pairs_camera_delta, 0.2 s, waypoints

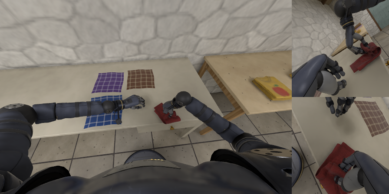R 156 123 663, 21 78 59, -53 -42 74, 6, tips 17 37 124, 22 58 125, 4 58 125, -13 52 122, -28 55 109. L -29 63 663, 48 31 82, -77 60 23, 8, tips 15 -35 124, 21 -58 125, 4 -59 126, -12 -59 122, -28 -61 109. Base. Head -5 55. Camera 1454, 0 -57 -82

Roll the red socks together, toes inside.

R: position x=-1 y=+1 z=+2 rotation rx=+7.5 ry=-4.5 rz=+3.2 grip=-6 thumb thumb_x=+0 thumb_y=+11 thumb_z=-4 index index_x=-1 index_y=-9 index_z=-3 middle middle_x=+0 middle_y=-2 middle_z=-1 ring ring_x=+0 ring_y=+0 ring_z=+0 little little_x=+0 little_y=+0 little_z=+0 | L: position x=+0 y=+0 z=+0 grip=+1 thumb thumb_x=+0 thumb_y=+0 thumb_z=+0 index index_x=+0 index_y=+0 index_z=+0 middle middle_x=+0 middle_y=+0 middle_z=+0 ring ring_x=+0 ring_y=+0 ring_z=+0 little little_x=-1 little_y=-1 little_z=+0 | base forward=+0 left=+0 turn_left=+0.0
